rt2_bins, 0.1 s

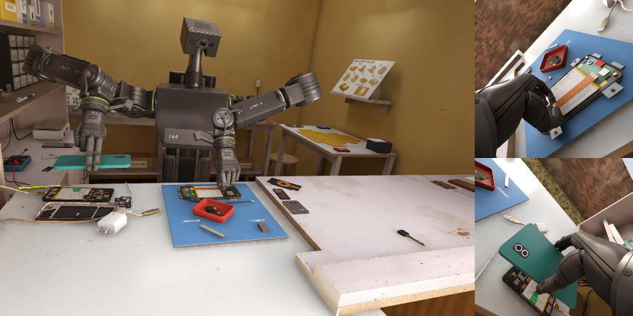R 518 -238 103, 2 -8 -100, 99 14 1, 72, tips 12 -2 105, 19 82 105, 5 83 106, -9 36 47, -19 35 43. L 465 86 16, 0 -1 -100, -99 -14 0, 5, tips 15 -27 90, 15 -52 92, 5 -36 62, -8 -34 56, -18 -33 50. Base. Camera 1260 -37 375, -93 19 -31, 16 98 12

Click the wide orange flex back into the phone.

0 128 128 128 128 128 128 75 128 128 128 128 128 128 128 128 128 128 128 128 128 128 128 129 120 128 128 128 128 254 128 128 128 128 130 128 128 128 128 128 128 128 128 128 128 128 128 128
